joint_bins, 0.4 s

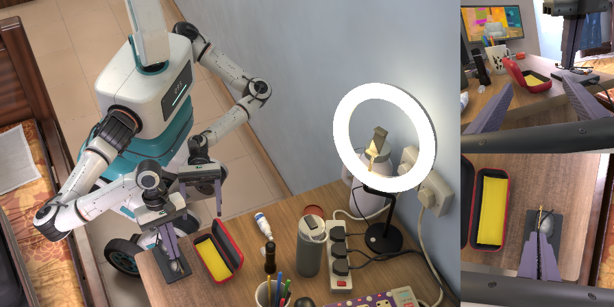R joints 141 96 -113 128 -96 109 70, 342 -464 797, 26 -22 -94, -67 -75 0, 3. L joints 65 -3 -98 106 -25 -48 89, 357 -312 791, 45 -89 0, -89 -45 -1, 88. Torso joints 104. Camera 883 -1195 2207, -28 60 -75, 92 38 -5

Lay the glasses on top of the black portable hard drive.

123 131 125 130 122 123 128 44 128 128 128 128 128 128 128 174 128
